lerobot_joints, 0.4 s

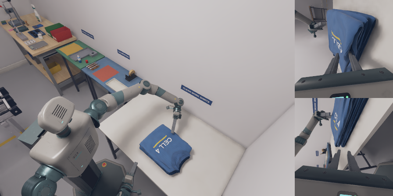R joints 29 31 -66 121 -109 41 56, 366 120 89, -8 92 -39, 4 -39 -92, 28. L joints 62 68 -89 61 -26 80 -26, 550 476 101, 6 -87 -50, -4 50 -87, 39. Torso joints 760. Base. Camera 586 -242 1276, -23 63 -74, 94 34 0
{"right_j1.pos": 29.0, "right_j2.pos": 30.7, "right_j3.pos": -65.9, "right_j4.pos": 121.1, "right_j5.pos": -108.9, "right_j6.pos": 41.1, "right_j7.pos": 55.7, "right_grip.pos": 22, "left_j1.pos": 61.5, "left_j2.pos": 67.8, "left_j3.pos": -88.6, "left_j4.pos": 60.7, "left_j5.pos": -25.6, "left_j6.pos": 80.1, "left_j7.pos": -25.6, "left_grip.pos": 30, "t1.pos": 760.0, "forward.pos": 0.0, "left.pos": 0.0, "turn_left.pos": 0.0}

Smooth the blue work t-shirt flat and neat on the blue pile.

{"right_j1.pos": 29.0, "right_j2.pos": 30.6, "right_j3.pos": -65.9, "right_j4.pos": 121.1, "right_j5.pos": -108.9, "right_j6.pos": 41.1, "right_j7.pos": 55.7, "right_grip.pos": 22, "left_j1.pos": 61.0, "left_j2.pos": 67.3, "left_j3.pos": -88.6, "left_j4.pos": 60.1, "left_j5.pos": -25.5, "left_j6.pos": 80.0, "left_j7.pos": -25.9, "left_grip.pos": 30, "t1.pos": 759.9, "forward.pos": 0.1, "left.pos": 0.0, "turn_left.pos": 0.0}
